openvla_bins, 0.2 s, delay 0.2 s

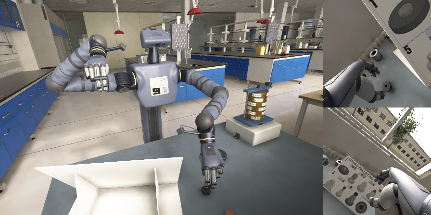R -219 -75 609, 10 99 12, 17 10 -98, 46, tips 15 16 125, 24 78 126, 6 78 125, -10 40 66, -22 39 60. L 173 276 619, 5 94 34, -3 -34 94, 47, tips 15 -16 125, 24 -78 125, 6 -78 125, -10 -40 66, -22 -40 59. Base. Camera 574, -5 -93 -38

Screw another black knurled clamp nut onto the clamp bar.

128 128 128 128 128 128 123 128 128 128 128 128 128 128 128 128 128 128 128 128 128 128 129 128 128 128 128 128 126 128 128 128 128 128 128 128 128 128 128 128 128 128 128 128 128 128 128
